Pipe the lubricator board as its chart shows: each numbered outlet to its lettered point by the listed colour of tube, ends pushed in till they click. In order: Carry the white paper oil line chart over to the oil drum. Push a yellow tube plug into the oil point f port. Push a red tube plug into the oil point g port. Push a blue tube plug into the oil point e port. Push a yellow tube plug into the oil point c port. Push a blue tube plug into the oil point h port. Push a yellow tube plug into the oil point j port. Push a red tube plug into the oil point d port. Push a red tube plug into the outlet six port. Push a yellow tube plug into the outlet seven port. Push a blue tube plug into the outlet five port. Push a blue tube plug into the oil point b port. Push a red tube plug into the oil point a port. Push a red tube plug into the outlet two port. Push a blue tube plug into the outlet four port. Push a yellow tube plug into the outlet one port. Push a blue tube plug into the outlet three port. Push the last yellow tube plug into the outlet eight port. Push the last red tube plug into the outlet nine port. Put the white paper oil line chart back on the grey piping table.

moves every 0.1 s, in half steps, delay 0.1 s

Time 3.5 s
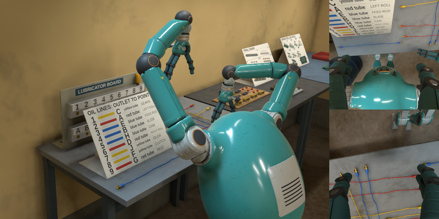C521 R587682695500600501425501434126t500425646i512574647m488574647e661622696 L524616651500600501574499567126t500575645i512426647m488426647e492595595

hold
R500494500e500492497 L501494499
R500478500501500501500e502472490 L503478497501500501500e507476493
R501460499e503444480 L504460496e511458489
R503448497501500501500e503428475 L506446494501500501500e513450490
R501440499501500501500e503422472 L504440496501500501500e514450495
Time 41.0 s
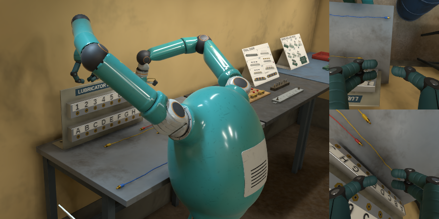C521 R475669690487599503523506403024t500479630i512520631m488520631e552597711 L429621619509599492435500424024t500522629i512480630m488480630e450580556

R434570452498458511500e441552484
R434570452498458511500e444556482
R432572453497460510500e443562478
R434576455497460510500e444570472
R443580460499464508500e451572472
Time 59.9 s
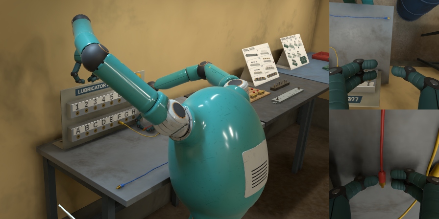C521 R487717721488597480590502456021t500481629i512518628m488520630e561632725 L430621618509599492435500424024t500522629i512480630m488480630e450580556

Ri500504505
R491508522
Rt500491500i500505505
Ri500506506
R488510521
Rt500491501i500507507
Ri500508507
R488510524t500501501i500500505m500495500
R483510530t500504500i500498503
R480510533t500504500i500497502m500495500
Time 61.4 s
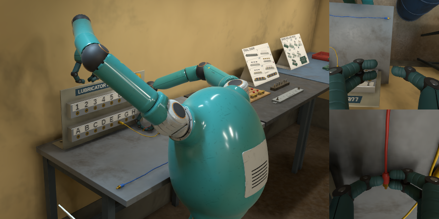C521 R486717723488597480589501455007t500491628i512516627m488514630e560633724 L430621618509599492435500424024t500522629i512480630m488480630e450580556

Rt500512490i500487496m500485491
Rt500513489i500485496m500482491
R488506521496504498500
hold
hold
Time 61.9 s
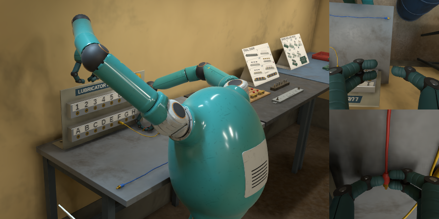C521 R485717723489597480589501455006t500492628i512515627m488514630e560633724 L430621618509599492435500424024t500522629i512480630m488480630e450580556

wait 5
R504488509497508500500
R520466497496514501500
R535446484493530500500
R548442471494548499500i500489494m500486492e567442510
R542456476496556501500t500511491i500492496m500490494e559448506
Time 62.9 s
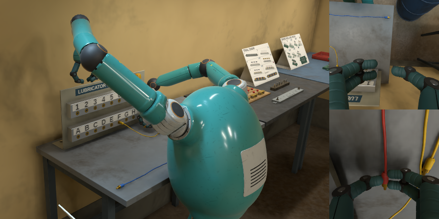C521 R490710721485597481581501441006t500490629i512513629m488512630e571624727 L429621619509599492435500424024t500522629i512480630m488480630e450580556

R526470488497560502500m500489494e547464502
R510484490496560501500m500490495e524472499
R494482485497560500500
R472486473499558496500t500513489i500490494m500488493
R454484462499560496500t500515488i500488493m500487492
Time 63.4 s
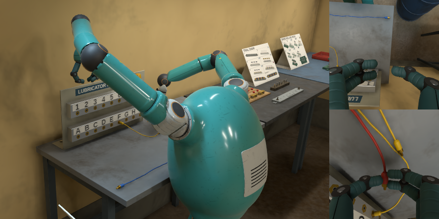C521 R494702717475596490536500407006t500490629i512513629m488512630e575615726 L429621619509599492435500424024t500522629i512480630m488480630e450580556

R438486457501560494500t500516488m500486492
R432490456501560494500t500513490i500490495m500489494e413476468
R445492464502560496500t500511492i500492496m500491495e425476466
R465490476502560499500e448478471
R482494486500562500500e466482478
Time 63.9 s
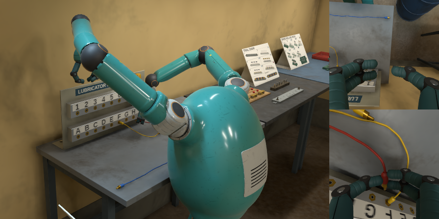C521 R478699706478597505481501402006t500489629i512513628m488512630e556609718 L429621619509599492435500424024t500522629i512480630m488480630e450580556

R491496494500562503500e473484480
R488514504501558502500
R481526514502550503500
R486524511501530502500
Rm500491496
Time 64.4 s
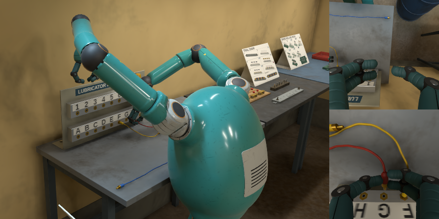C521 R474702707481597517435500424006t500490629i512513628m488512630e548609714 L429621619509599492435500424024t500522629i512480630m488480630e450580556

Ri500491495
hold
hold
hold
hold
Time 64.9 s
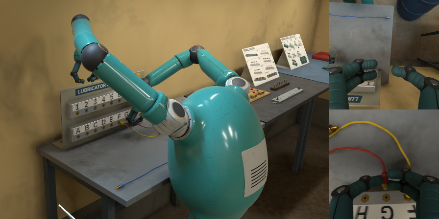C521 R474702707481597517434500425006t500490629i512513628m488512630e548609714 L429621619509599492435500424024t500522629i512480630m488480630e450580556

hold
hold
hold
hold
hold
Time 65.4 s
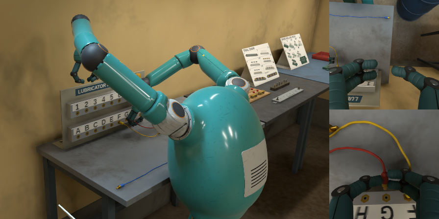C521 R474702707481597517434500425006t500490629i512513628m488512631e548609714 L429621619509599492435500424024t500522629i512480630m488480630e450580556

hold
hold
R485504514499496498500
R470506527496492495500
R469506528
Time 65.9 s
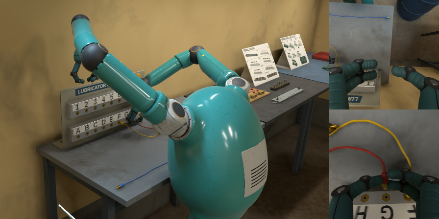C521 R472702709482597516435500424006t500490629i512513628m488512631e546612714 L429621618509599492435500424024t500522629i512480630m488480630e450580556

R474504525
R481500514
R487500510
R488500511
R487500512t500510493i500491494e491502494
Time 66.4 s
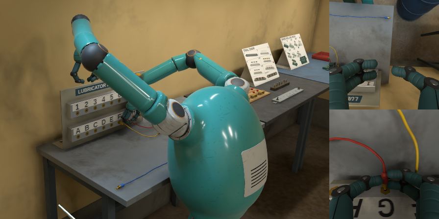C521 R467703714483598514437500423006t500490629i512513628m488512631e544615714 L429621619509599492435500424024t500522629i512480630m488480630e450580556

Rt500511492i500490493
R493498508t500513491i500488492m500489495
Rt500515490i500487492m500487494
Rt500515488i500486491m500487493
hold
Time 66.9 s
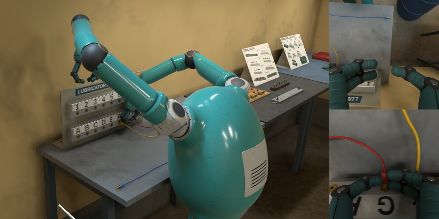C521 R465703715483598514437500423006t500490629i512513628m488512630e543615713 L430621618509599492435500424024t500522629i512480630m488480630e450580556

hold
R493500508
R491500512
hold
hold
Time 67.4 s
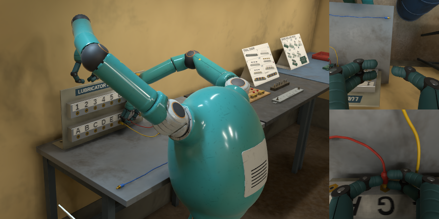C521 R465703715483598514437500423006t500490628i512513628m488512630e543615713 L430621618509599492435500424024t500522629i512480630m488480630e450580556

R490498510501500502500
hold
hold
hold
R504498499
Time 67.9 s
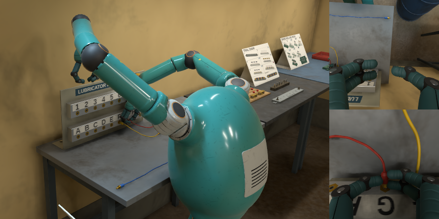C521 R465703715483598514437500422006t500490628i512513628m488512630e543615713 L430621618509599492435500424024t500522629i512480630m488480630e450580556

R519500486
R539504468499500498500
R547502460t500514490i500487491m500488494e522476506
R531500472t500511493i500490493m500491496e514480502
Rt500510494i500490494
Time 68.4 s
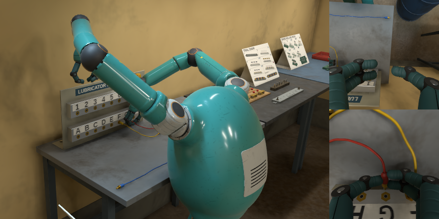C521 R472703710483597515437500422006t500490628i512513628m488512631e547612714 L429621619509599492435500424024t500522629i512480630m488480630e450580556

hold
Rt500510493
R500498500
hold
hold
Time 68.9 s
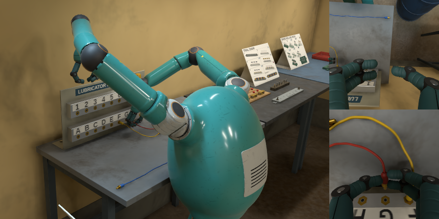C521 R473704708483597514437500422006t500489629i512513628m488512631e547611714 L429621619509599492435500424024t500522629i512480630m488480630e450580556

hold
hold
R487498512
R472498523500502500500
R471500524
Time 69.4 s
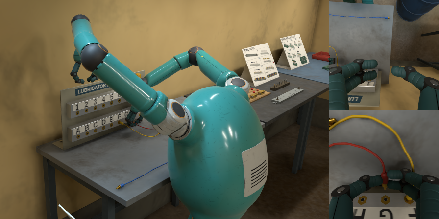C521 R471703710483597514437500423006t500489629i512513628m488512631e546612714 L429621619509599492435500424024t500522629i512480630m488480630e450580556

R477500520
R484498515
R488498511
R488500511
R485500514t500511492i500489492
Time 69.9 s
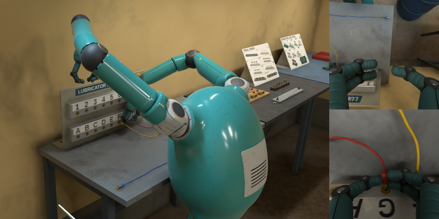C521 R467703714483598514436500423006t500489629i512513628m488512631e544615713 L429621619509599492435500424024t500522629i512480630m488480630e450580556

R485498514t500513491i500488491m500490495
Rt500515488i500489495m500486491
Rt500516488i500488495m500485491
hold
R487496512
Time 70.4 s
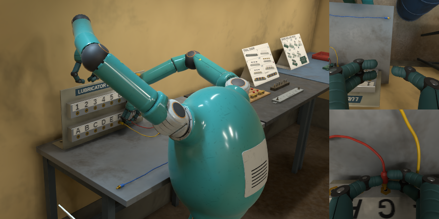C521 R466703715483598514436500423006t500489628i512513628m488512630e543616713 L430621618509599492435500424024t500522629i512480630m488480630e450580556

hold
R496500505
R506500498
R519500486e511482502
R539504468e518474504
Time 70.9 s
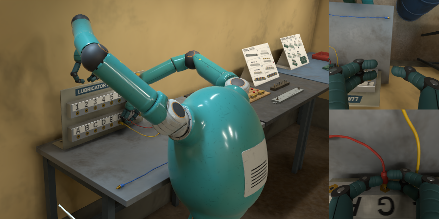C521 R466703715483597514436500423006t500489628i512513628m488512630e544614713 L429621619509599492435500424024t500522629i512480630m488480630e450580556

R544502462t500514490i500489495m500486492e522476506
R529502476t500511492i500492496m500489494e514486505
R508500491
hold
R498498501
